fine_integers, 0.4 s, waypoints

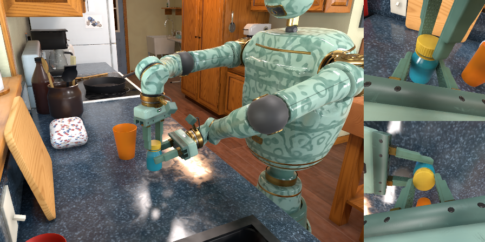R 559 15 119, 1 -1 -100, 87 49 0, 39. L 556 16 74, 97 -1 -22, 0 -100 2, 47. Camera 806 744 489, -39 -84 -37, -91 42 1
55882,1479,11868,15801,26982,-76,3906,55581,1640,7367,24424,216,19468,4688

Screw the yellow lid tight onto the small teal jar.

55735,1698,11731,24644,19411,-103,2916,55684,1453,7516,24429,95,19560,3697
